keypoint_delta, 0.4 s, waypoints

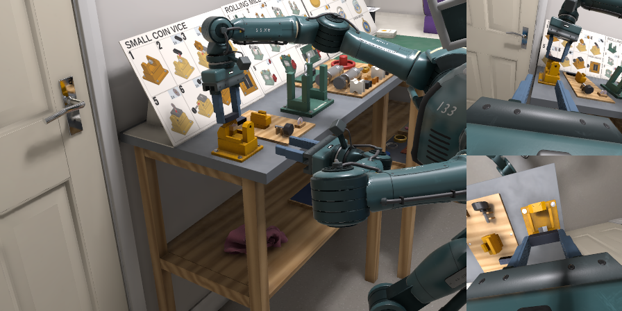R -45 526 1306, 7 99 -14, -60 -7 -80, 55. L 87 547 1154, -80 -1 61, 61 1 80, 46. Base. Camera 621, -3 44 90, 100 6 0

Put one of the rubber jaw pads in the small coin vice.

R502503495492501503498503510 L500500500
